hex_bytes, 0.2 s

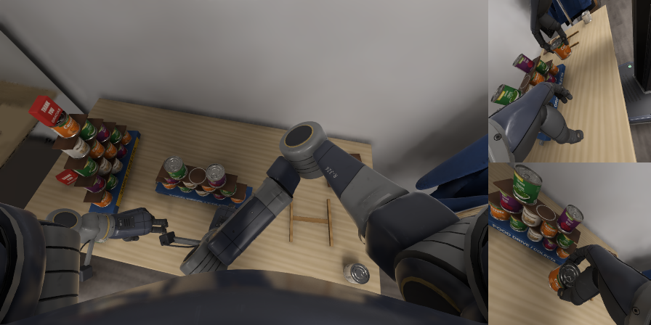R -58 655 124, 0 100 0, 27 1 96, 50, tips 15 14 124, 25 78 125, 6 79 125, -10 40 59, -21 41 54. L -289 696 108, 0 100 0, -95 0 -32, 68, tips 15 -5 125, 24 -88 125, 6 -88 125, -10 -40 66, -21 -39 59. Base. Head 0 63. Camera 812, 0 89 45, 100 0 0

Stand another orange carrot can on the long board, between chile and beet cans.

92888661F7E6802772A2F80080080080080080080080080080180D7EE7F97FF7E2800800800800800800493800800800800800800800800800800800800800800800800800800800800
